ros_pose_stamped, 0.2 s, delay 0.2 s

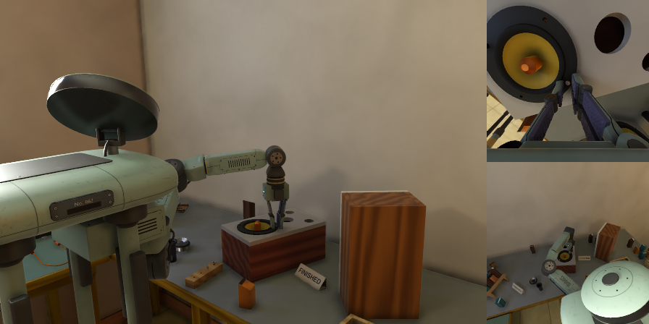R 757 -15 173, 0 0 -100, 82 -57 0, 13. Base. Camera -332 -899 701, 71 67 -21, 69 -73 -3
pose: {position: {x: 0.7567, y: -0.0150, z: 0.1726}, orientation: {x: 0.885, y: 0.465, z: 0.000, w: 0.000}}
gripper: {position: 0.0133}
base: {forward: 0.0000, left: 0.0000, turn_left: 0.000}

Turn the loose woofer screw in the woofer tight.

pose: {position: {x: 0.7621, y: -0.0151, z: 0.1717}, orientation: {x: 0.605, y: 0.796, z: 0.000, w: 0.000}}
gripper: {position: 0.0003}
base: {forward: -0.0001, left: 0.0000, turn_left: 0.000}
